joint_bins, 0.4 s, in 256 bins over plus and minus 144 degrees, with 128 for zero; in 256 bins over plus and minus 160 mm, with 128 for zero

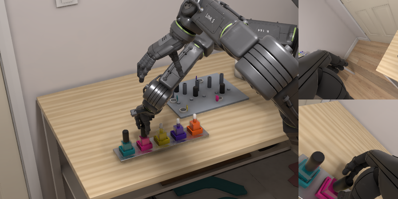R joints 100 -3 -122 71 77 -81 124, 584 4 80, 0 0 -100, 70 -72 0, 29, tips 10 19 104, 21 60 105, 5 61 105, -8 35 50, -19 34 45. L joints 167 45 -132 117 105 -81 78, 433 217 412, 0 0 -100, -93 -38 0, 81, tips 13 10 103, 18 -89 104, 3 -90 105, -11 -90 102, -24 -88 86. Torso joints 685. Base. Camera 34 1256 993, 33 -80 -51, -93 -36 -4

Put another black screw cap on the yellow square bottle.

137 138 124 143 126 136 123 88 129 128 128 128 127 128 128 127 128 128 127 131 129 128 130 128 128 128 128 128 128 128 255 128 128 128 128 128 128 128 128 128 128 128 128 128 128 128 127 128 128 128
